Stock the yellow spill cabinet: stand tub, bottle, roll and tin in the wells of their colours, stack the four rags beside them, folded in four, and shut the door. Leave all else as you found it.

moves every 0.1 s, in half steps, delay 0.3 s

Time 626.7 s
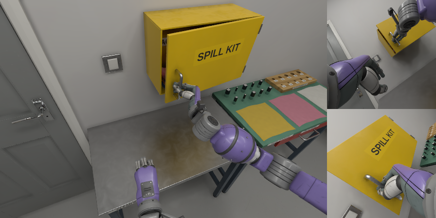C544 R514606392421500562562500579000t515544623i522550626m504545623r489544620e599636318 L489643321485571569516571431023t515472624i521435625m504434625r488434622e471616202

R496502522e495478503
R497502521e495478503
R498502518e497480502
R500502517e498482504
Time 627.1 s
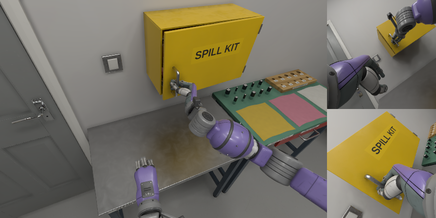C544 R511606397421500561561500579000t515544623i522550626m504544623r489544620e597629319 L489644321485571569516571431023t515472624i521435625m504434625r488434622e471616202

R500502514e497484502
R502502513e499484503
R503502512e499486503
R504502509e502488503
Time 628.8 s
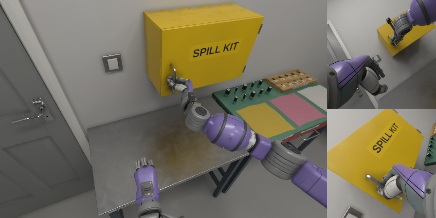C544 R508606401421500562562499579000t515544623i524549625m504544623r489544620e595622320 L489643321485571569516571431023t515472624i521435625m504434625r488434622e471616202

Rt499497500i499501500m499503500r500503500
Rt499493501i500505500m499508501r500508501
Rt499485502i498508499m499515503r500513501
Ri499513500m500513502
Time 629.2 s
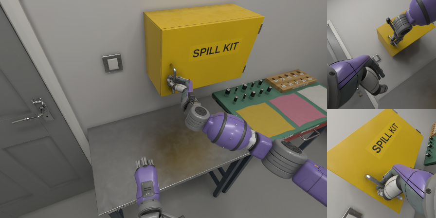C544 R508606402421500562562500579000t516542622i524552626m504546622r489546620e595621320 L489643321485571569516571431023t515472624i521435625m504434625r488434622e471616202

Rt500493501i498510500m501511501r499510501
Rt500499500i499509500r499508501
Ri499507501m501505501
Ri499507501m500505501
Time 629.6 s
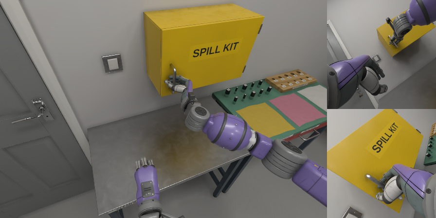C544 R508606401421500562562500579017t515528624i522560625m504560624r488559621e595621320 L489643321485571569516571431023t515472624i521435625m504434625r488434622e471616202

R502502503t500498500i499509501m500508501r500504500 Lt500503500i500496500m500497500r500497500
R507502500t500492500i499516501m500514501r500509500 Lt500509500i500491500m500492500r500491500
R513502494t500486500i499523500m500519501r500511500e521504513 Lt500514500i500486500m500486500r500488500
R516502492t500483500i499528499m500522500r500513500 Lt500517500i500483500m500483500r500484500
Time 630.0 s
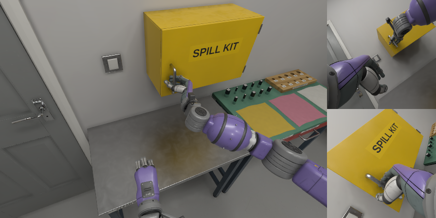C544 R508606401421500562562500579020t515529624i520564624m504564624r488565622e595621320 L489643321485571569516571431024t515472624i521434625m504434625r488433622e471616202

R518502490t500482500i500531497m500526498r500515500 Lt500516500i500484500m500484500r500485500
R521502488i500526497r500514500 Lr500489500
R523502484i501518497m500503500
R528500481i501505499m500493501
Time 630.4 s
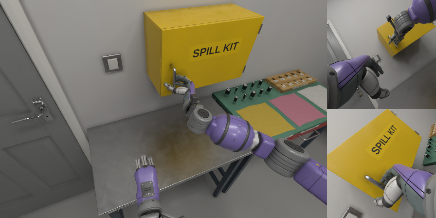C544 R511606398421500562562500579063t515511624i519589624m504589625r488581622e599622322 L489643321485571569516571431060t515490624i521415626m504416625r488416622e471616202

R532500476i501488503m500492502 Lr500499500
R539502472i501484504e546516515
R546508472499500498500e553516515
R559514470498500497500i500494501m500499500e562528514
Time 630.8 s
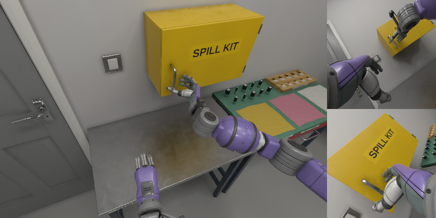C544 R516606394421500562562500579078t515504624i521603622m504591625r488590622e606626325 L489643321485571569516571431070t515495624i521411626m504411625r488411622e471616202

R570522468494498494500e567550506
R576522466494498494500i500499500e562568492
R579522466496498493500e563566486
R579526466496500493500
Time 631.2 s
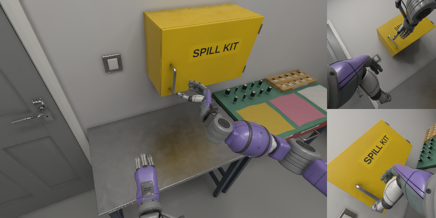C544 R528609388421503561561500579071t515504624i521590625m504590625r488590622e619632327 L489644321485571569516571431070t515496624i521411626m504411625r488410622e471616202

R580530468494502492500
R579532471494502492500
R578536472494502492500e577518492
R576538473494502492500e577514489
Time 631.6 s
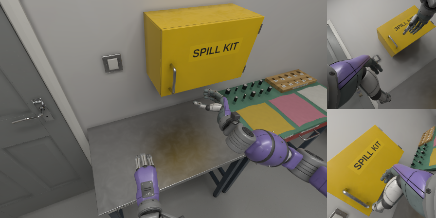C544 R544614380421510561561500579070t515504624i521590625m504589625r488590622e632643325 L489643321485571569516571431070t515496624i521411626m504411625r488410622e471616202

R578538472493502490500e579510485
R577536475492502491500e577508482
R579538474492502491500e579506478
R579540474492502491500e581504474
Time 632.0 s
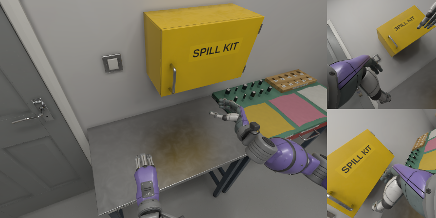C544 R560622375423517561562500578070t515504624i521590625m504589625r488590622e648646323 L489643321485571569516571431070t515496624i521411626m504411625r488410622e471616202

R574536474494502492500e576498473
R548524482496502493500
hold
hold
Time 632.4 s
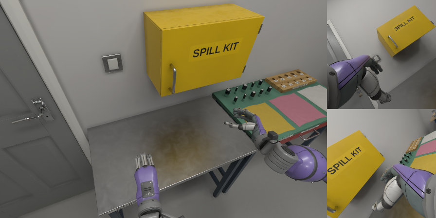C544 R576630369425525561563500577070t515504624i521590625m504589625r488590622e664647317 L489643321485571569516571431070t515496624i521411626m504411625r488410622e471616202

hold
hold
hold
hold
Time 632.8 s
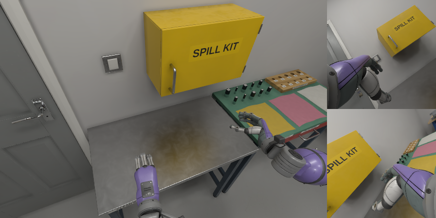C544 R578631368426526561564500577070t515504624i521590625m504589625r488590622e666647317 L489643321485571569516571431070t515496624i521411626m504411625r488410622e471616202

hold
hold
hold
hold
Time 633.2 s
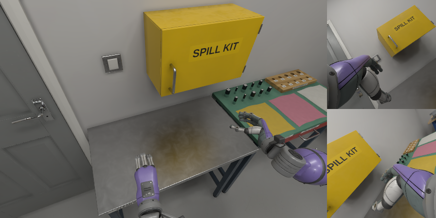C544 R578631368426526562564500577070t515504624i521590625m504589625r488590622e666647317 L489643321485571569516571431070t515496624i521411626m504411625r488410622e471616202

hold
hold
hold
hold
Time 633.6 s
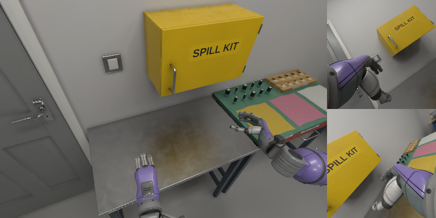C544 R578631368426526562564500577070t515504624i521590625m504589625r488590622e666647317 L489643321485571569516571431070t515496624i521411626m504411625r488410622e471616202

done
